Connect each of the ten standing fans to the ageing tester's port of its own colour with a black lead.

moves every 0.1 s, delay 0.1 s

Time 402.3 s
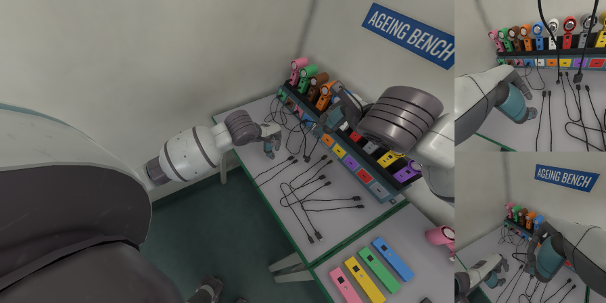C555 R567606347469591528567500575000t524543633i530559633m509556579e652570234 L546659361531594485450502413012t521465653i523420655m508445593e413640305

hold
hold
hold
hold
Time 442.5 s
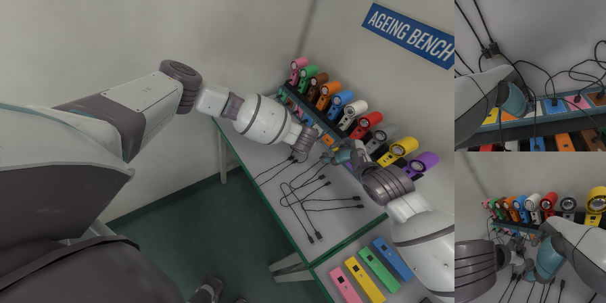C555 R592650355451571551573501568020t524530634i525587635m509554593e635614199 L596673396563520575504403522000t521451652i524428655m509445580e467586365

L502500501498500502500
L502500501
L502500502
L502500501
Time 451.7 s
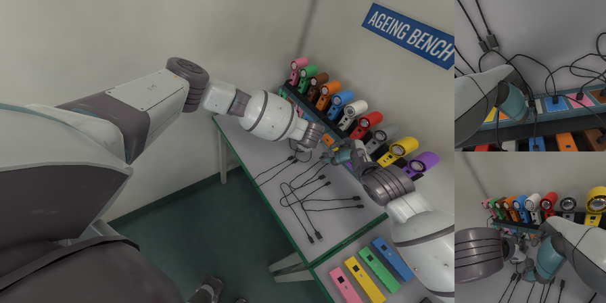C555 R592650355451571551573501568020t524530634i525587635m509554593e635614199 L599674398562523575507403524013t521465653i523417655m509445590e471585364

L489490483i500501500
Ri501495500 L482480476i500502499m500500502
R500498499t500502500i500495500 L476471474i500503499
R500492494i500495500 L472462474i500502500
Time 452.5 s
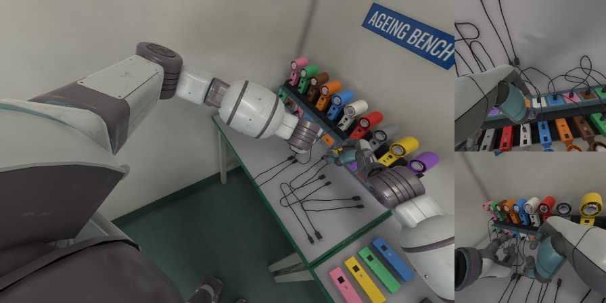C556 R594643349451571551573501568008t525537634i526577635m509554593e639608192 L581650381562523575506403525012t521464653i523419655m509446592e448574369

R517478461t500503498i501496498m500500498e516469462 L449472489489483491500
R518481465t500499500i500499500m500500501e514469463 L445479494485477488500
R515487471t500503499i500498499m500500499e511473469 L443485497483474486500
R511492480t499501501i499502501m500500501e507480478 L443489499482472485500
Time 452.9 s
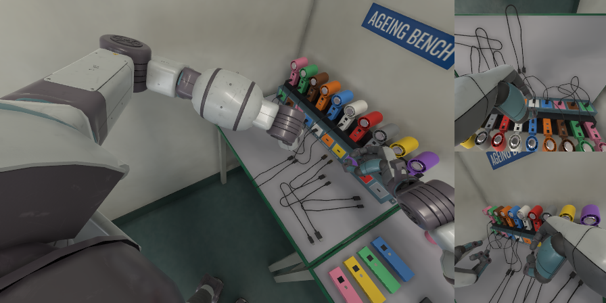C555 R600634335452571551573501568005t525539633i527575635m509554592e645597178 L560639377546529584486409540012t521464653i523419655m509446592e427573367

R508496486 L444491500482472485500
R504497493t500500501 L445489501482472485500
L444491501482472485500e443488480
L444491501482472485500e442483478
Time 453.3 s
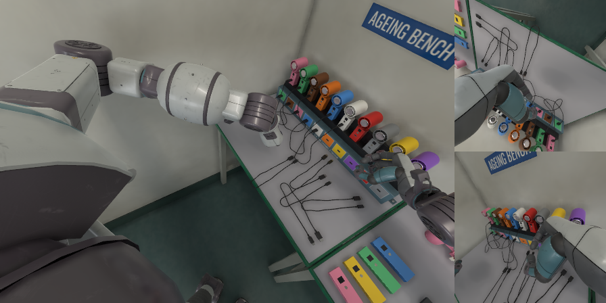C555 R603632329451571551573501568005t524540633i526576635m509554593e646593173 L539636377523542588455425548012t521464653i523419655m509446592e410572362

R500500501 L444489502482473485500
L445490502482473485500
L447490503483474486500
L454492502485478488500
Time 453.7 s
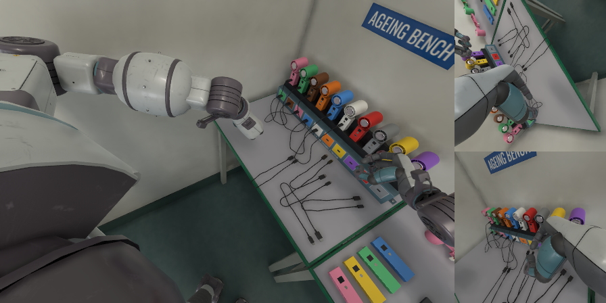C555 R603633330451571551573501568005t524540634i526576635m509554593e646593173 L515633377501561579423450540012t521465653i523419655m509446592e387564352

L463493502488482490500
L474495502491487493500
L483497501494492495500
L492499501497496498500
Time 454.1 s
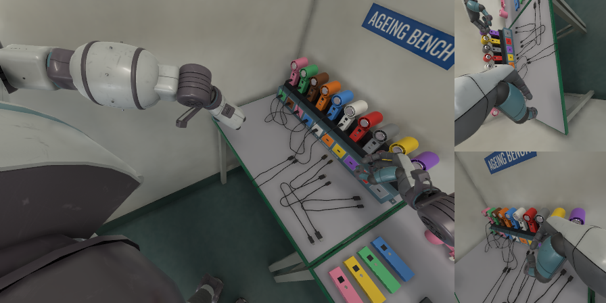C555 R603633330451571551573501568005t524540634i526576635m509554593e646593174 L498630377491576564408469524012t521465653i523419655m509446592e370554340

L497500501
L500500500500500500500
hold
hold
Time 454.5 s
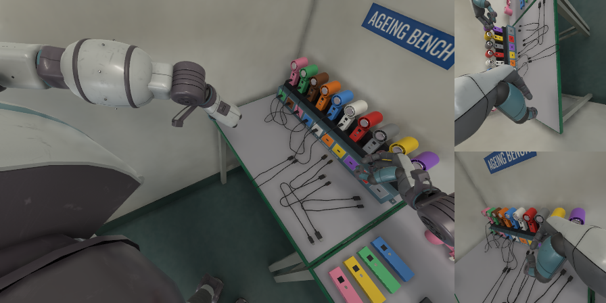C555 R603633330451571551573501568005t524540634i526576635m509554593e646593174 L496630377491577563407471522012t521465653i523419655m509446592e369554339

R489503503500494496500t500499500i500502500 L501503502496496498500
R477507508500488491500t500496500i499505500 L502506504492491495500
R465512513499481487500 L502510507487487493500
R456515516499477484500i500502500 L502512509484483491500
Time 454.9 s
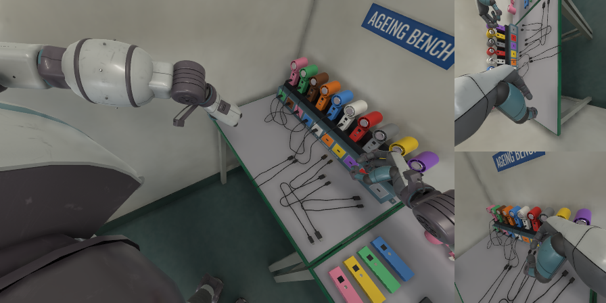C555 R597635332452575546565496576009t524538633i526580635m509554593e646595180 L497632377489582557404476517012t521465653i523419655m509446592e369554340

R447517519499472481500e504505546 L502515510481480489500
R440520520499469479500e503504555 L502516511479478488500
R439523521499468478500e501502562 L502517512479478487500
R438525520499468478500 L502516512479477487500
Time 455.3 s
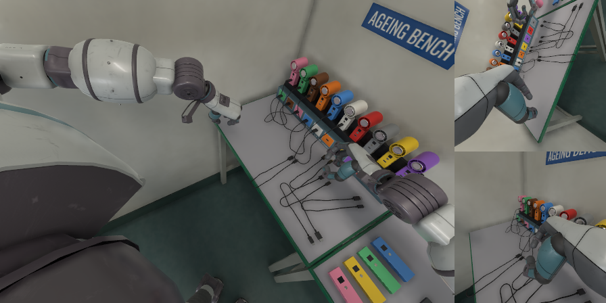C555 R575643338460588527528484595011t524536634i526581635m509554593e646597200 L498638380490595529401492493012t521465653i523419655m509446592e370556340

R438528520499468478500 L501518510479477487500
R439531519498469479500 L500518510479477487500
R444535517498471480500e484499570 L500519510479478487500
R450538515499474482500e481499563 L500518510480479488500
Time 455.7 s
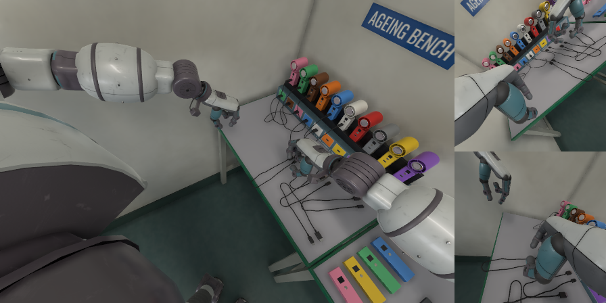C555 R551656345480597512480484597011t524536634i526581635m509554593e641598228 L499646383504600498408503461012t521465653i523419655m509446592e370558340

R461538511499480487500e481502548 L500516509483482490500
R473534508499487491500e483506532 L500513506486485492500
R487527503500493495500e488507516 L500509504490489494500
R494519501 L500506502494492496500
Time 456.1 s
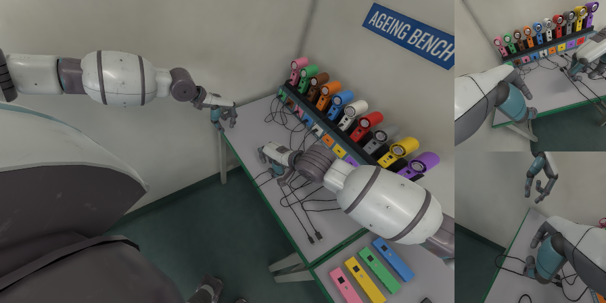C556 R538670349496600507453491588011t524536634i526581635m509554593e634600243 L500652385520595477420502440012t521465653i523419655m509446592e370560339

R499510500500499500500 L500502501497496498500
L501501500499499499500
hold
R500501500 L500501500
